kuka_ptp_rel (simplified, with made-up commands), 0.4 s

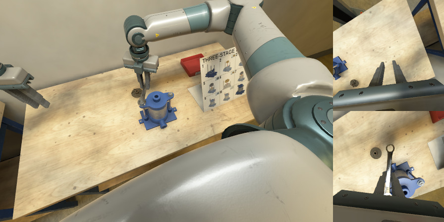R joints 85 37 -92 115 -97 86 -62, 548 -141 181, 2 2 -100, -64 -77 -3, 19. L joints 93 47 -94 104 92 -88 -148, 604 271 236, 0 0 -100, 42 91 0, 30. Torso joints 838. Base. Head -28 60. Camera 120 -27 687, 44 -24 -87, -47 -88 1

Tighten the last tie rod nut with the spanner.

R: PTP_REL {A1 -0.28, A2 1.08, A3 0.33, A4 0.94, A5 0.20, A6 0.12, A7 5.08}
R: GRIP(0.0)
